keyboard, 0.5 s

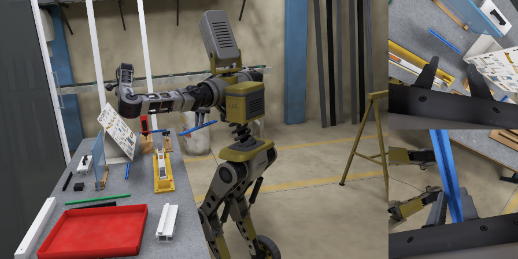R -17 543 1768, -18 97 -18, -71 0 71, 24. L -378 373 1513, -24 97 6, -53 -19 83, 50. Base. Camera 1436, -2 31 95, 100 8 0

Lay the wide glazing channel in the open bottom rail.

R> x24 B 29 5 18.4
